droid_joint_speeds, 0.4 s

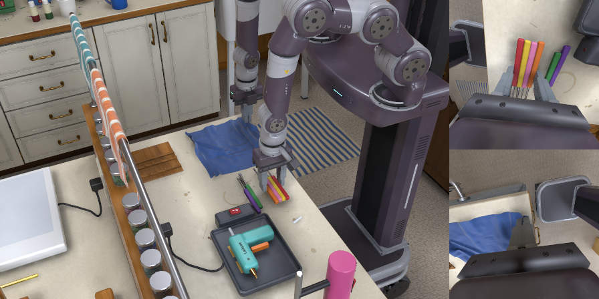R joints -5 20 55 103 -9 2 -77, 326 -168 822, 1 0 -100, -100 -2 -1, 2. L joints -7 39 24 109 -1 8 -82, 387 150 831, -1 0 -100, 100 1 -1, 43. Torso joints 733. Base. Camera 823 1033 1780, -25 -72 -64, -93 36 -4

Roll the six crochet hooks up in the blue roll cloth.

[0.00, 0.00, 0.00, 0.00, 0.00, 0.00, 0.00, 0.97, -0.33, 0.05, -0.06, -0.12, 0.02, 0.12, 0.32, 0.58, 0.000, 0.000, 0.000, 0.000]
